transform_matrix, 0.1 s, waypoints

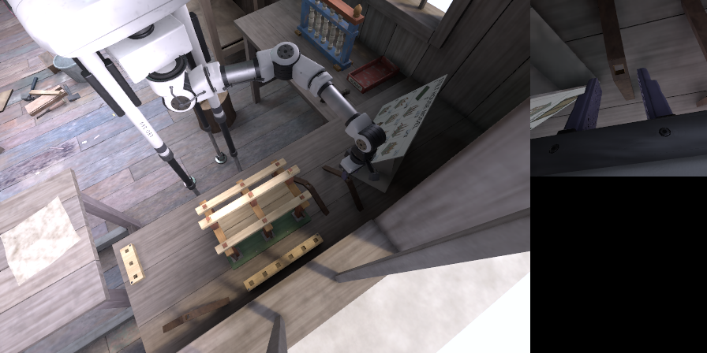R 771 309 133, 0 0 -100, -16 -99 1, 42. Base. Camera 895 -154 956, -36 25 -90, 66 75 -6
matrix: 0.987 -0.160 -0.003 0.771 -0.160 -0.987 -0.005 0.309 -0.003 0.005 -1.000 0.133; gripper: 0.042
base: 0.000 0.000 0.000

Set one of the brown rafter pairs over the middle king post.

matrix: 0.987 -0.160 -0.004 0.771 -0.160 -0.987 -0.005 0.308 -0.003 0.006 -1.000 0.109
